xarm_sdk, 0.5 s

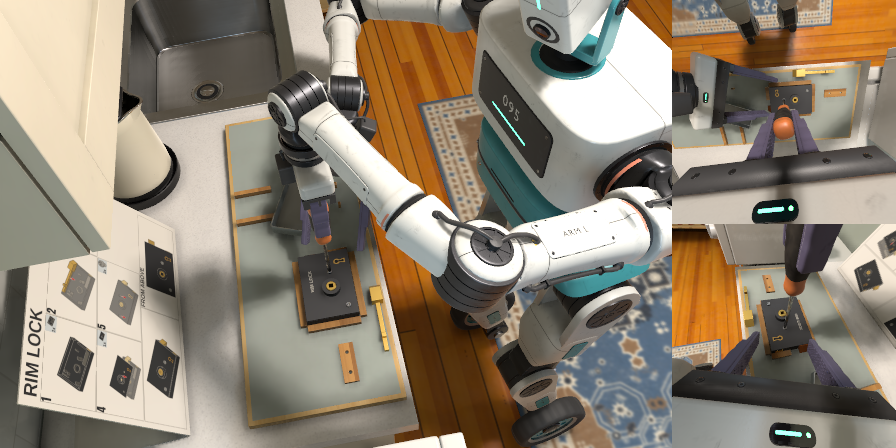R 441 -46 982, 36 60 -71, 86 -52 0, 90. L 465 -5 1113, 1 1 -100, 11 99 1, 28. Base. Camera 565 574 1932, -12 -56 -82, -94 34 -9
right.set_servo_cartesian([441.1, -45.6, 982.4, 179.9, -44.7, 59.1])
right.set_gripper_position(598)
left.set_servo_cartesian([465.4, -5.1, 1112.6, 179.5, 0.6, 173.7])
left.set_gripper_position(189)
base.move(0.0, 0.0, 0.0)

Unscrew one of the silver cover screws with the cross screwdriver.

right.set_servo_cartesian([441.2, -45.6, 982.4, 179.9, -44.7, 59.0])
left.set_servo_cartesian([465.4, -5.1, 1109.6, 179.6, 0.8, 224.4])
left.set_gripper_position(0)
base.move(-0.1, 0.0, 0.0)
